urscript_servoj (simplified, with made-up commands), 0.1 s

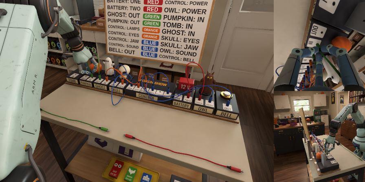R joints -30 39 68 -21 52 50, 589 293 94, 30 -5 -95, 94 -15 30, 10, tips 0 -10 143, 12 6 144, -13 7 144. Torso joints 201. Base. Camera -41 -224 491, 77 30 -56, 36 -93 0
servoj([-0.5285, 0.6755, 1.1860, -0.3601, 0.9090, 0.8649])
rq_move(238)
set_thumb([0.000, -0.010, 0.143])
set_index([0.012, 0.006, 0.144])
set_middle([-0.013, 0.007, 0.144])
set_torso([0.201])
set_base([0.000, 0.000, 0.0000])

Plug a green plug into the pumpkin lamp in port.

servoj([-0.4976, 0.7173, 1.0617, -0.2339, 1.0321, 0.6971])
rq_move(232)
set_thumb([0.000, -0.014, 0.144])
set_index([0.014, 0.007, 0.145])
set_middle([-0.014, 0.008, 0.145])
